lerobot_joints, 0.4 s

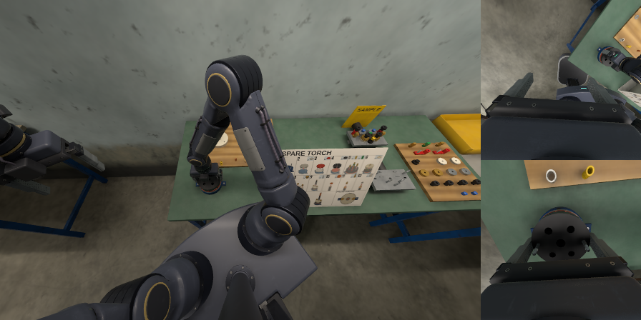R joints -25 48 -6 117 -34 26 81, 376 -73 62, 0 0 -100, -49 -87 0, 108. L joints -14 4 1 92 -19 89 16, 384 226 409, 0 0 -100, 0 -100 0, 110. Torso joints 587. Base. Head -32 59. Camera 31 -35 765, 44 -27 -86, -52 -85 0
{"right_j1.pos": -24.6, "right_j2.pos": 48.0, "right_j3.pos": -6.3, "right_j4.pos": 117.0, "right_j5.pos": -34.1, "right_j6.pos": 26.2, "right_j7.pos": 81.4, "right_grip.pos": 98, "left_j1.pos": -13.8, "left_j2.pos": 3.9, "left_j3.pos": 1.0, "left_j4.pos": 92.1, "left_j5.pos": -19.4, "left_j6.pos": 89.4, "left_j7.pos": 16.0, "left_grip.pos": 100, "t1.pos": 586.6, "forward.pos": 0.0, "left.pos": 0.0, "turn_left.pos": 0.0, "pan.pos": -31.6, "tilt.pos": 58.9}

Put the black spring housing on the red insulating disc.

{"right_j1.pos": -24.6, "right_j2.pos": 48.6, "right_j3.pos": -6.6, "right_j4.pos": 117.0, "right_j5.pos": -34.2, "right_j6.pos": 25.5, "right_j7.pos": 81.5, "right_grip.pos": 100, "left_j1.pos": -13.8, "left_j2.pos": 3.9, "left_j3.pos": 1.0, "left_j4.pos": 92.1, "left_j5.pos": -19.4, "left_j6.pos": 89.4, "left_j7.pos": 16.0, "left_grip.pos": 100, "t1.pos": 586.8, "forward.pos": 0.1, "left.pos": -0.1, "turn_left.pos": 0.0, "pan.pos": -31.5, "tilt.pos": 58.9}
